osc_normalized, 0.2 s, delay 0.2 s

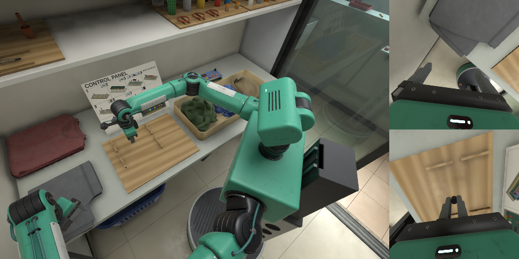R 645 25 960, 0 0 -100, 84 -54 0, 15. L 584 444 1021, 1 0 -100, 0 -100 0, 110. Base. Camera 180 417 1752, 20 -59 -78, -91 -40 6

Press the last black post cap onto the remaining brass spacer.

[0.028, -0.296, 0.023, 0.000, 0.000, 0.000, 1.00, 0.000, 0.000, 0.000, 0.000, 0.000, 0.000, -1.00, 0.000, 0.000, 0.000]
